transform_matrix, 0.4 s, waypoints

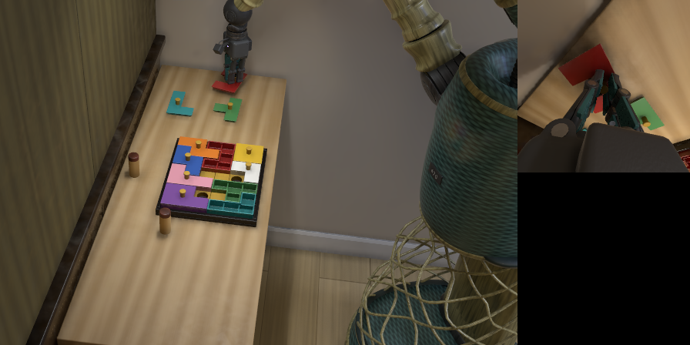R 516 -714 37, 0 0 -100, -16 99 0, 12. Camera 1086 1117 1291, -27 -71 -65, -95 29 7
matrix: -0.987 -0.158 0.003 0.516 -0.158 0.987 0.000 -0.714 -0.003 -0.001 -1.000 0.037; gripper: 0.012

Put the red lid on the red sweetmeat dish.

matrix: -0.989 -0.151 0.009 0.537 -0.151 0.989 0.003 -0.653 -0.009 0.002 -1.000 0.088; gripper: 0.000
